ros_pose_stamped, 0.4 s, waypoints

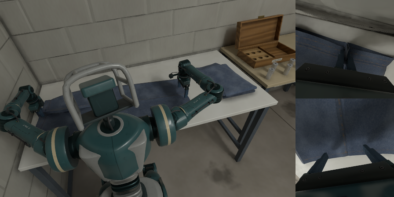R 458 -484 840, -1 1 -100, 100 0 -1, 110. L 547 480 819, 0 -1 -100, 100 0 0, 7. Base. Camera -443 -70 1673, 73 -13 -67, -24 -97 -7
right_pose: {position: {x: 0.4584, y: -0.4841, z: 0.8400}, orientation: {x: -0.705, y: -0.709, z: 0.000, w: 0.004}}
right_gripper: {position: 0.1098}
left_pose: {position: {x: 0.5471, y: 0.4797, z: 0.8193}, orientation: {x: 0.707, y: 0.707, z: -0.006, w: 0.003}}
left_gripper: {position: 0.0074}
base: {forward: 0.0000, left: 0.0000, turn_left: 0.000}

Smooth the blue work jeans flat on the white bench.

right_pose: {position: {x: 0.4580, y: -0.4838, z: 0.8378}, orientation: {x: -0.706, y: -0.709, z: 0.000, w: 0.003}}
left_pose: {position: {x: 0.5474, y: 0.4808, z: 0.8176}, orientation: {x: 0.705, y: 0.709, z: -0.001, w: -0.002}}
left_gripper: {position: 0.0056}
base: {forward: 0.0004, left: 0.0004, turn_left: 0.000}
